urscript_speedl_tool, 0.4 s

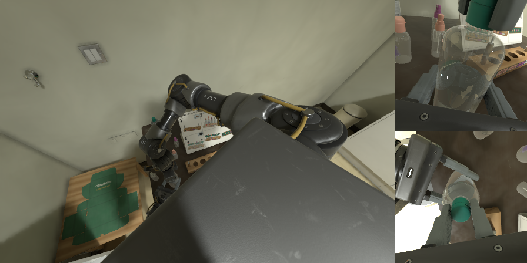R -142 708 221, 0 100 0, -40 0 92, 27. L -141 799 228, 29 22 93, 95 0 -30, 62. Base. Head -44 54. Camera 864, 0 81 58, 100 0 0

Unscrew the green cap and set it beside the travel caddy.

speedl(in_tool([0.001, -0.001, -0.004, -0.02, 0.00, -1.97]), a=5) # right
rq_move(215) # right
speedl(in_tool([0.000, 0.000, 0.000, 0.00, 0.00, 0.00]), a=5) # left
rq_move(134) # left
set_base([0.000, 0.000, 0.000])
set_head([0.00, 0.00])
